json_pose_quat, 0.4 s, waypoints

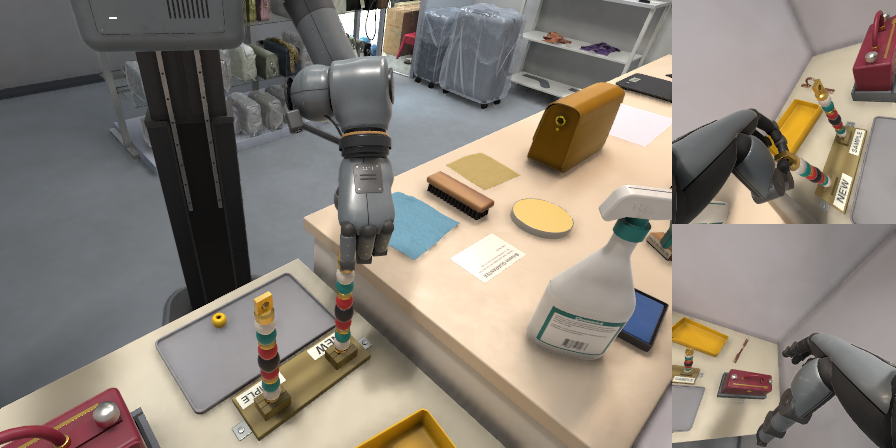R 549 -129 551, 0 0 -100, 100 0 0, 96, tips 17 -13 122, 29 106 123, 6 107 125, -18 107 121. L 584 232 228, -1 0 -100, -99 14 1, 0, tips 17 -34 107, 24 -53 109, 6 -45 64, -14 -43 56. Base. Camera 977 97 606, -76 22 -61, 24 97 4
{"right": {"position": [0.549, -0.129, 0.551], "rotation": [0.000, -0.707, -0.707, 0.000], "gripper": 0.096, "thumb": [0.017, -0.013, 0.122], "index": [0.029, 0.106, 0.123], "middle": [0.006, 0.107, 0.125], "ring": [-0.018, 0.107, 0.121]}, "left": {"position": [0.584, 0.232, 0.228], "rotation": [0.003, 0.654, -0.756, -0.003], "gripper": 0.000, "thumb": [0.017, -0.034, 0.107], "index": [0.024, -0.053, 0.109], "middle": [0.006, -0.045, 0.064], "ring": [-0.014, -0.043, 0.056]}, "base": [0.000, 0.000, 0.000]}

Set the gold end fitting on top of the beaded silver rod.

{"right": {"position": [0.549, -0.130, 0.551]}, "left": {"position": [0.584, 0.230, 0.227], "rotation": [0.004, 0.554, -0.833, 0.000], "thumb": [0.018, -0.040, 0.105], "index": [0.025, -0.047, 0.105], "ring": [-0.013, -0.043, 0.056]}}
